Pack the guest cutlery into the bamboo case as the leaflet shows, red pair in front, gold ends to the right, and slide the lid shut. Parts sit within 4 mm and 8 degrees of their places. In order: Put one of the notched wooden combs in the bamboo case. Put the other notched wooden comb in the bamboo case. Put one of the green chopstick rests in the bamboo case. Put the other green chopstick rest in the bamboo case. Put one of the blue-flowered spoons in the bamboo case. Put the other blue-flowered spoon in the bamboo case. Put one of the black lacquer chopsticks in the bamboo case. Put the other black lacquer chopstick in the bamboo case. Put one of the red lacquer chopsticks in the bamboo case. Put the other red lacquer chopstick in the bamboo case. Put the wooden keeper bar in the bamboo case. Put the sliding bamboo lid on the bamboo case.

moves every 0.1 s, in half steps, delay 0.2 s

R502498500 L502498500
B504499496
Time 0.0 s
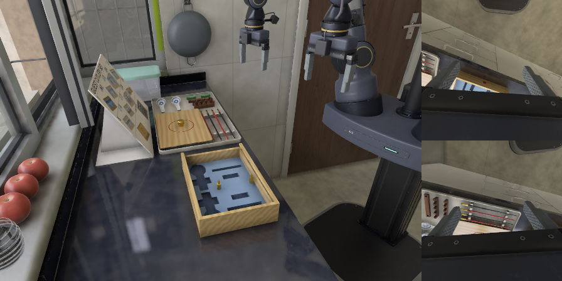C531 R534585515500600500554500416110e606497528 L572575436500600500554500416110e644499410

L504500498 B514496486
B527492473
B539487461
B549484451
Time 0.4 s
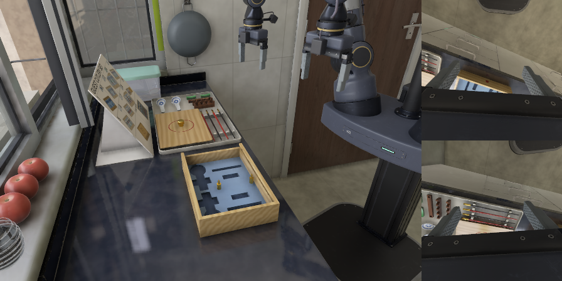C531 R532584518500600500551500414110e604497529 L568574437500600500552500414110e641499409

B554482445
B556481443
B553482446
L506496501 B549484449
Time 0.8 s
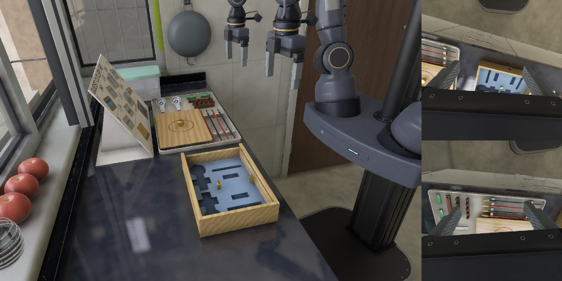C531 R517585532500600500538500407110e592497531 L541575446500600500538500407110e611499408

B540487458
B530491470
B516495484
hold
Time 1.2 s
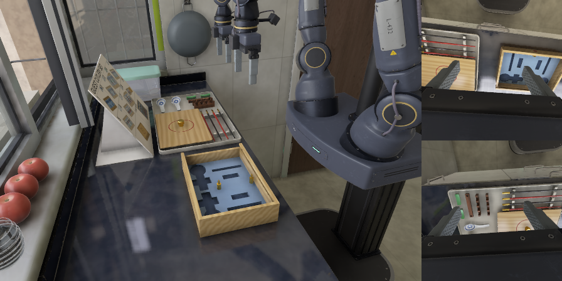C531 R506585548500600499523499403110e579497537 L517575460500600500524500403110e577499412

R507496496
hold
hold
hold
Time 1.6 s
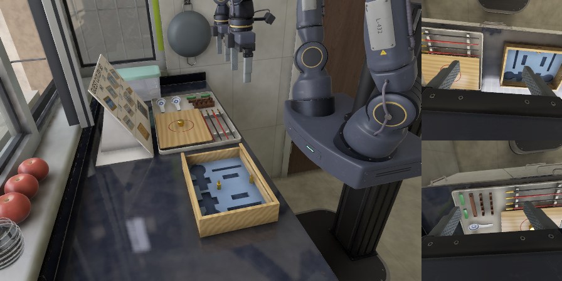C531 R507584549500600500523500403110e579497537 L517574461500600500523500403110e576498412

hold
hold
R497510497500500500460 L507498488
R487524497500500500460 L511500472
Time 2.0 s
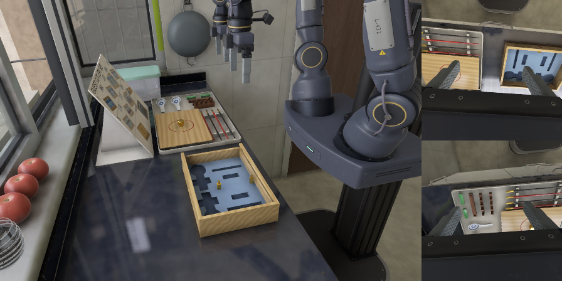C531 R506585549500600500523500403110e579497537 L516575461500600500523500403110e576499412

R476546496500500500460 L520500449
R465568493501500502460 L528498433
R454590491501500502460 L533498421
R448600491501500502460 L534498417
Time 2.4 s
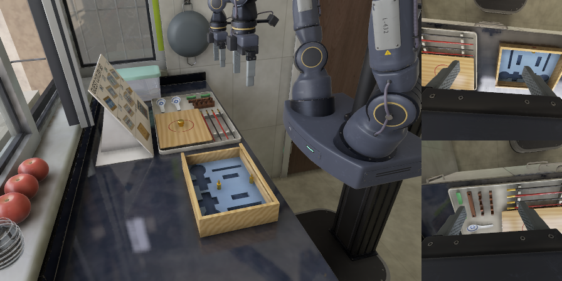C531 R502593548500600499523499403084e573498538 L519575453500600500523500403110e579498408

R450594490501500502460 L534498417
R458582490 L535498419
R465566493 L535498419
R472552495 L534498417
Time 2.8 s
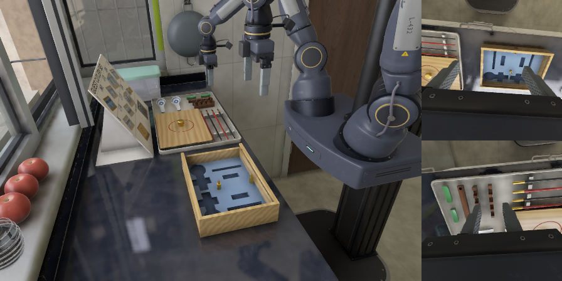C531 R491614546500600500523500403030e554505540 L526575435500600500523500403110e590496397

R482534496 L535500419
R491520498 L535500419
R498508499 L534498417
L534498417
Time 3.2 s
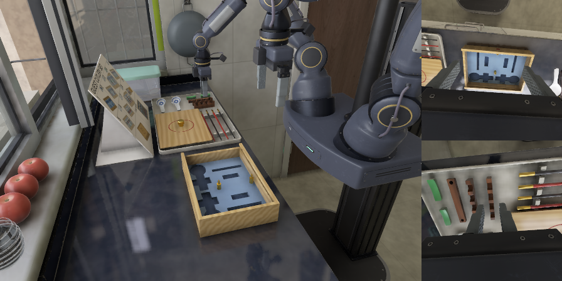C531 R485625545500600500523500403026e542511541 L534575415500600500523500403110e604496387

L533500419
L533500419
L533498419
L533498419
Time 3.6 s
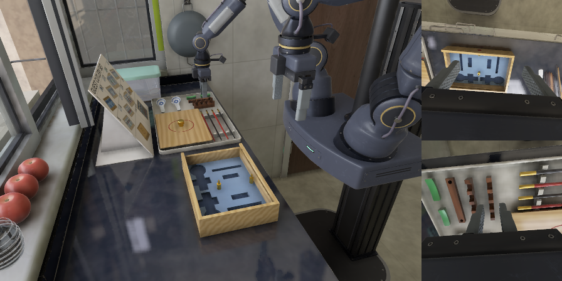C531 R485625545500600500523500403026e542512541 L540575399500600500523500403110e613497383

L533500419
L534500417
L533498421
L532498424
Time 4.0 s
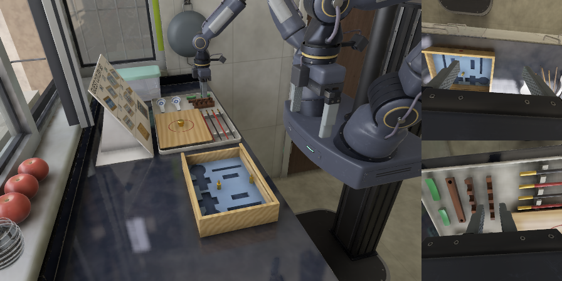C531 R485625545500600500523500403026e542512541 L547575381500600500523500403110e623499381

L528500433
L523500444
L517498461
L510498477
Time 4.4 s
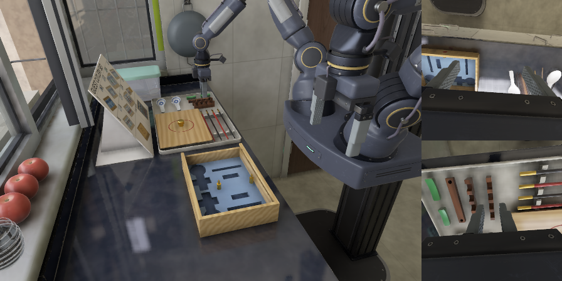C531 R485625545500600500523500403026e542512541 L553575366500600500523500403110e628500382

L506500490
hold
hold
hold
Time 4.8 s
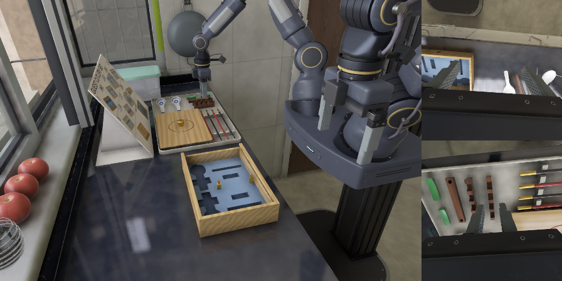C531 R485625545500600500523500403026e542512541 L555575361500600500523500403110e628500382

hold
hold
R502496499 L502498501
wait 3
R502508501
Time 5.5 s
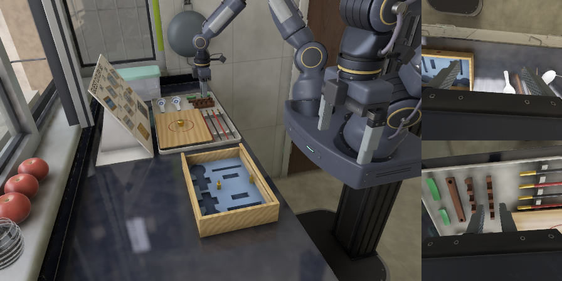C531 R485624545500600500523500403026e542511541 L555575361500600500523500403110e628500382

R502520501 L504498499
R503532503
R503540503
R502538501
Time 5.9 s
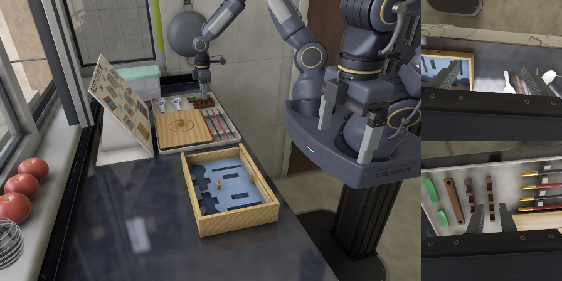C531 R485628545500600500523500403026e541512541 L555575361500600500523500403110e629500382

R502530499
R502518499
R502512499500500500474
R502506499
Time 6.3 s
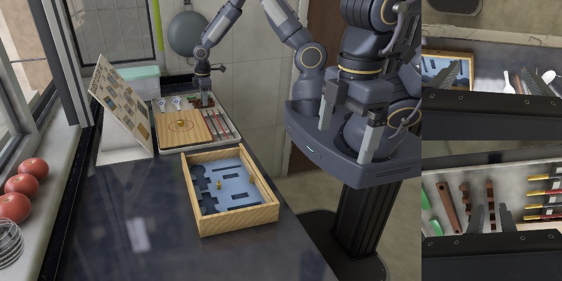C531 R485635546500600500523500403026e536516542 L555575361500600500523500403110e629500382

hold
hold
hold
hold
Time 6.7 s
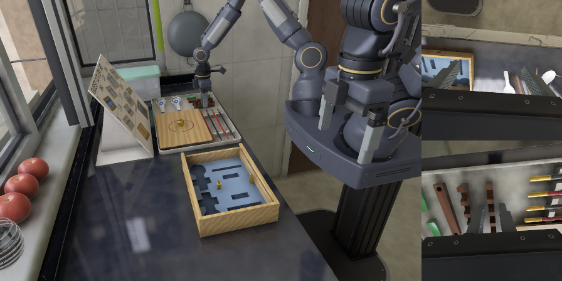C531 R485637546500600500523500403017e535517542 L555575361500600500523500403110e629500382

hold
hold
R502488499
R502472499
R503448497
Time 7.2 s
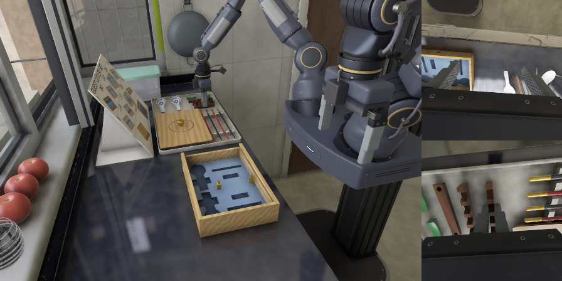C531 R485637546500600500523500403009e535517542 L555575361500600500523500403110e629500382

R503434489
R508432461
R515446430
R519464406
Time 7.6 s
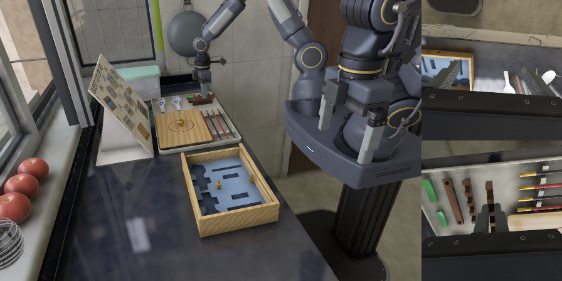C531 R486625543499600500523500403009e541512541 L555575361500600500523500403110e629500382

R523478389
R524488380
R524496380
R523500380
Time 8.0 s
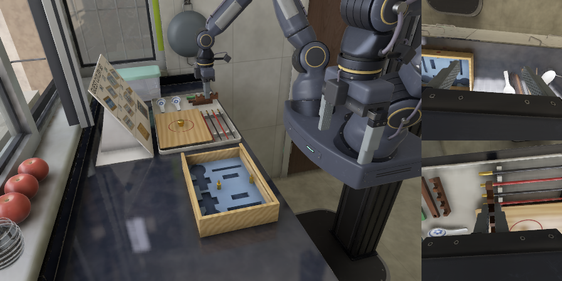C531 R490618522500600500523500403009e546506535 L555575361500600500523500403110e629500382

R524498378
R524498380
R523500380
R523500380
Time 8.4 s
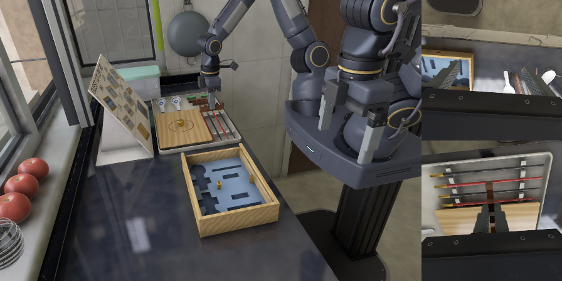C531 R495618495500600500523500403009e544505525 L555575361500600500523500403110e629500382

R524498380e477510442
R524498380
R521498383
R523500382
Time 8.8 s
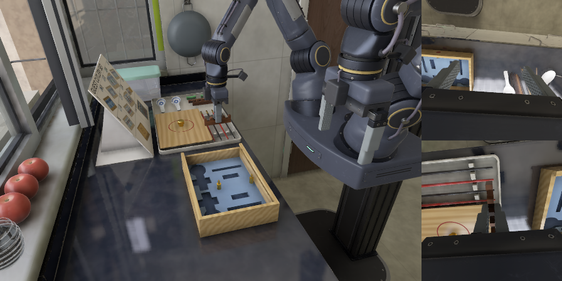C531 R500618468500600501523501403009e539506513 L555575361500600500523500403110e629500382

R524500380
R523498382
R524498380
R523500382
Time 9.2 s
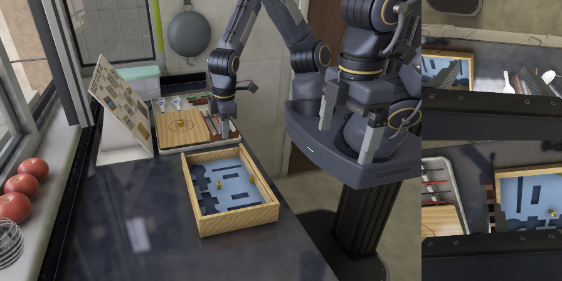C531 R504618441500600500523500403009e536509496 L555575361500600500523500403110e629500382

R523500380
R523500382
R522500385
R520502395
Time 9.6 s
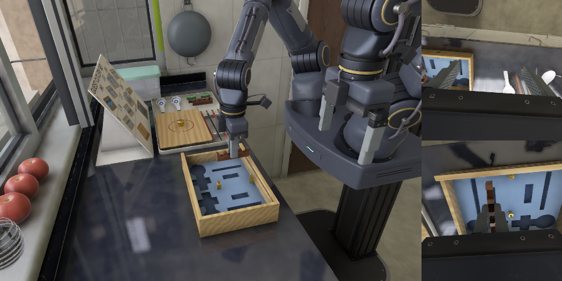C531 R509618415500600501523500403009e535516477 L555575361500600500523500403110e629500382

R517506409 L501498504
R515508430
R513512445
R506512469
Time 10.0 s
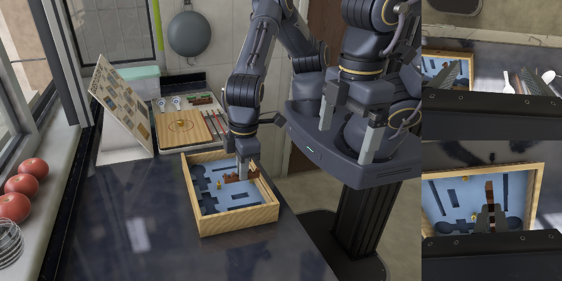C531 R513619392500600500523500403009e538526460 L555575361500600500523500403110e629500382

R505512486
hold
R502500499
R501498502
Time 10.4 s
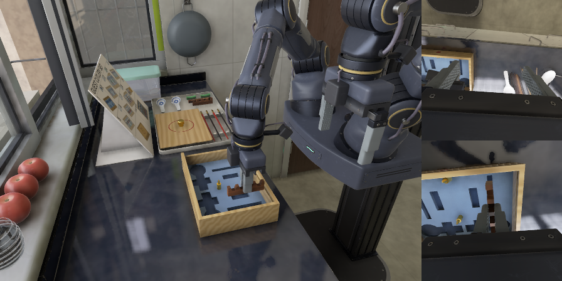C531 R515622386500600500523500403009e539532454 L555575361500600500523500403110e629500382

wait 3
R501498504
hold
R501498504
hold
hold
R501512504
R501526504
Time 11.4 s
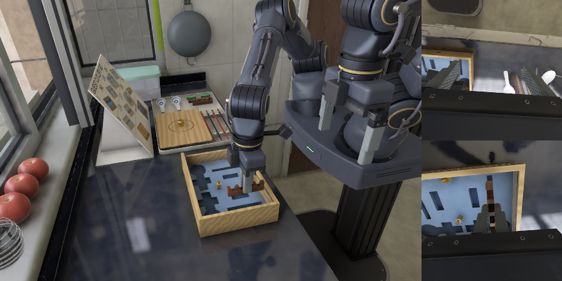C531 R515622386500600500523500403009e539532454 L555575361500600500523500403110e629500382

R501540502
R502544501
R503538503e488522493
R501526504
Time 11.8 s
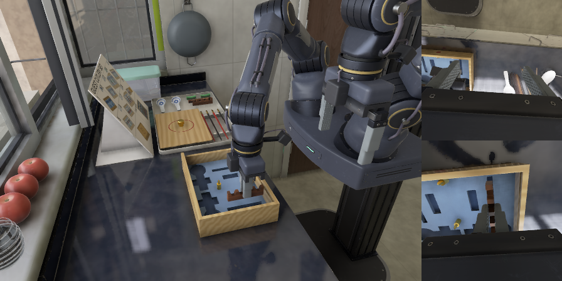C531 R514628386500600500523500403009e538534453 L555575361500600500523500403110e629500382

R501520502
R502514501
R501506502
hold
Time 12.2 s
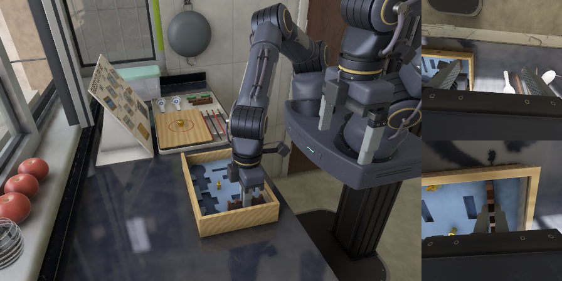C531 R515635386500600500523500403009e536538451 L555575361500600500523500403110e629500382

hold
hold
R502498501500500500510
R502498501500500500508
hold
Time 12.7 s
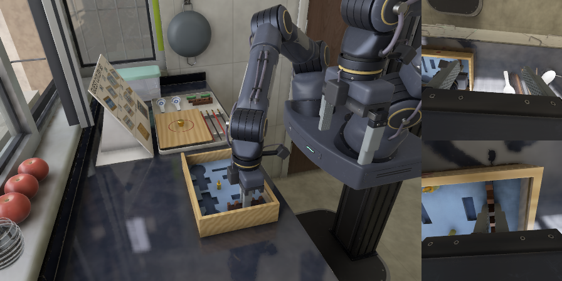C531 R515636386500600500523500403009e536538451 L555575361500600500523500403110e629500382

hold
hold
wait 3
R501486504
R501470504
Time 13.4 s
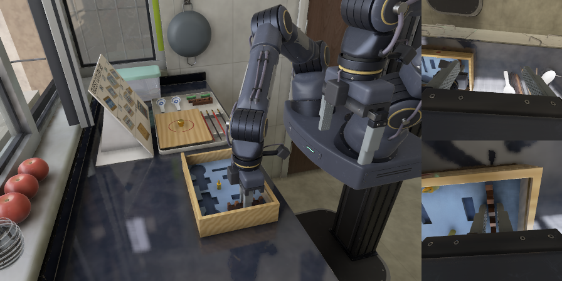C531 R515636386500600500523500403017e536538451 L555575361500600500523500403110e629500382

R500446508
R497434521
R491434554
R486452588500500500509
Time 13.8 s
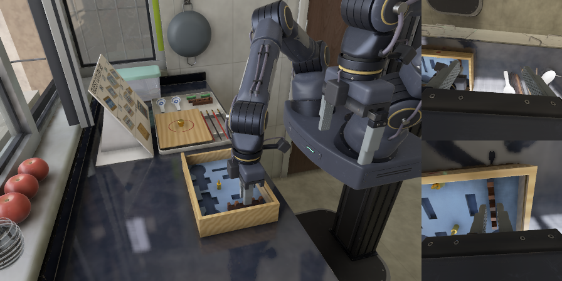C531 R515630387500600500523500403017e537535453 L555575361500600500523500403110e629500382

R479470611
R477482624
R479492625
R478498630
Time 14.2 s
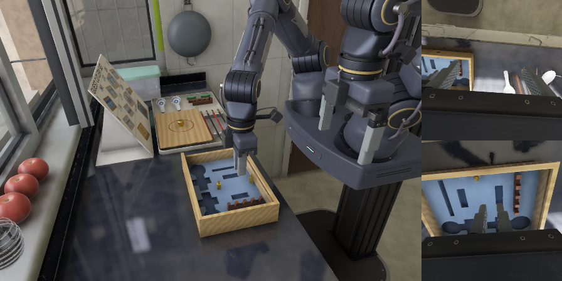C531 R511619404500600500523500403017e536521468 L555575361500600500523500403110e629500382

R479498632
R478498628
R478498628
R478498628
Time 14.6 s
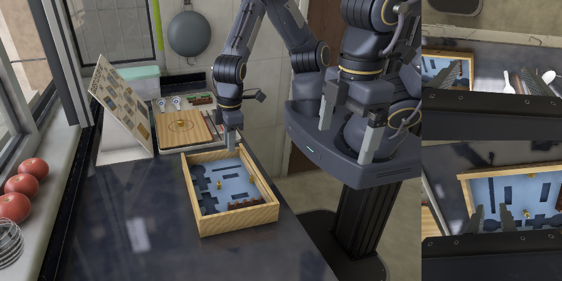C531 R506618432500600500523500403026e535512487 L555575361500600500523500403110e629500382

R479498625e507486583
R479500625
R478500630
R478498628
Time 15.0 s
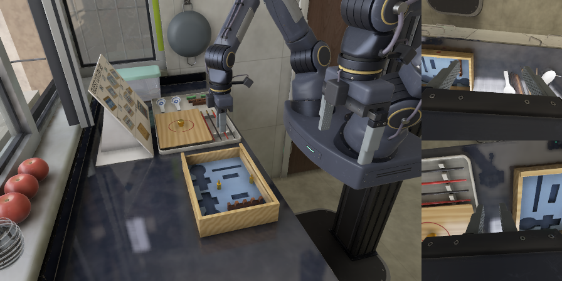C531 R501618459500600499523500403026e537507506 L555575361500600500523500403110e629500382

R479498625
R479500625
R478500623
R477498626
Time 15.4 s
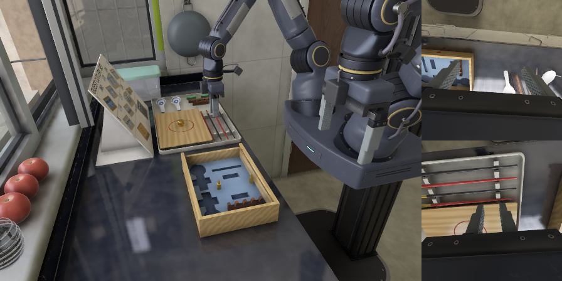C531 R496618488500600499523500403026e542505522 L555575361500600500523500403110e629500382

R478498628502500499500
R478498628
R478500623
R480502621
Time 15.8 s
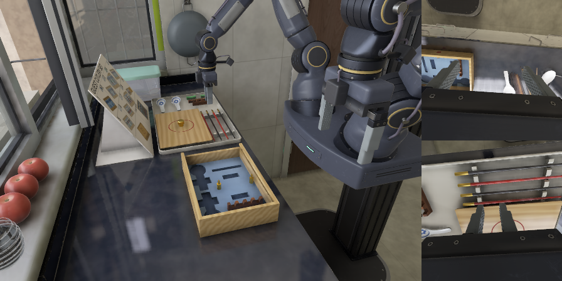C531 R490618516500600500523500403026e545506532 L555575361500600500523500403110e629500382

R482506614
R483510600
R487518578
R492524558
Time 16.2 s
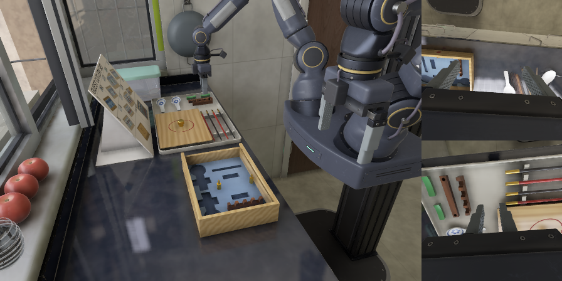C531 R485619542500600500523500403026e545509540 L555575361500600500523500403110e629500382

R496522532
R499516513
R501508504
hold
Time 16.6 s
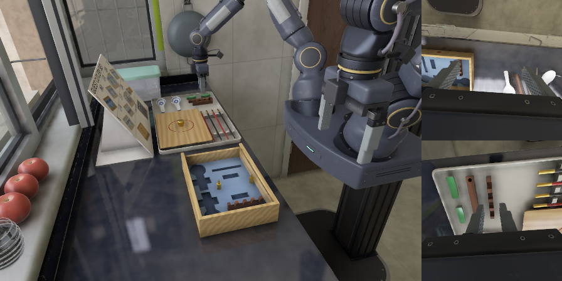C531 R483624555500600500523500403026e541513544 L555575361500600500523500403110e629500382

hold
hold
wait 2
R503500497
hold
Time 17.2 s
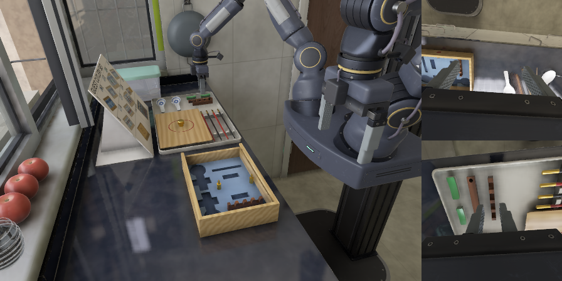C531 R483625556500600500523500403026e540514544 L555575361500600500523500403110e629500382

R501498498
hold
hold
R502508499
R502518499
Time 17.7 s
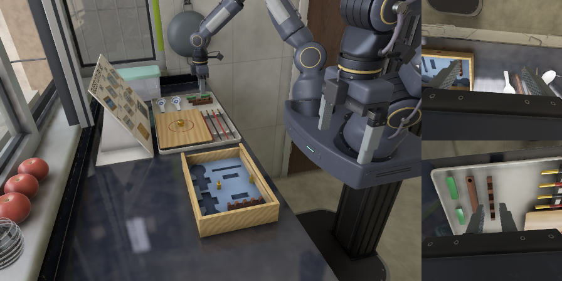C531 R483625555500600500523500403026e540514544 L555575361500600500523500403110e629500382

R502532501
R501540502
R502536499
R502526499
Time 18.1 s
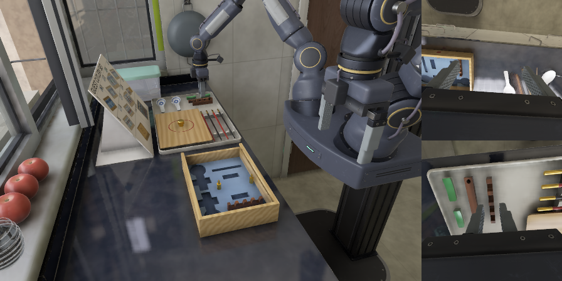C531 R483629555500600500523500403026e538516545 L555575361500600500523500403110e629500382

R502518499
R502512499500500500474
R502506499
R500502500
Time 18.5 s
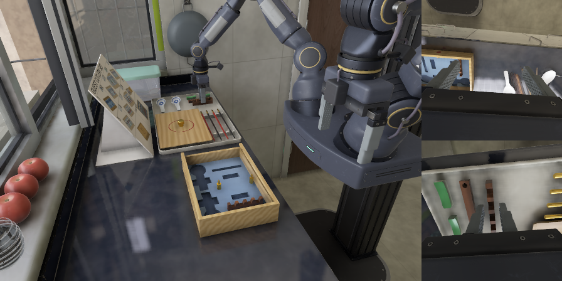C531 R483636555500600500523500403026e534519546 L555575361500600500523500403110e629500382

hold
hold
hold
hold
